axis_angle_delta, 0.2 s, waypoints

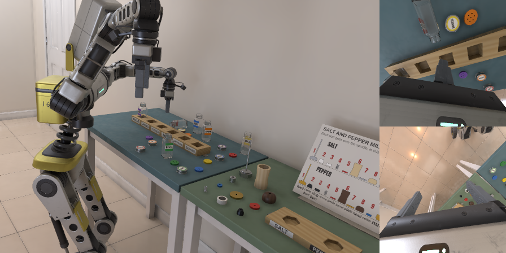R 331 -440 441, 0 0 -100, 0 100 0, 110. L 368 468 125, 0 0 -100, 15 -99 0, 0. Base. Camera 440 -1345 644, 3 95 -32, 100 0 10

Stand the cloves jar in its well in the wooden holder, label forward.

right position: 0.0 0.0 0.0
left position: 0.0 0.0 0.0; rotation: 0.53 -0.51 0.68 0.1; gripper: 0.0
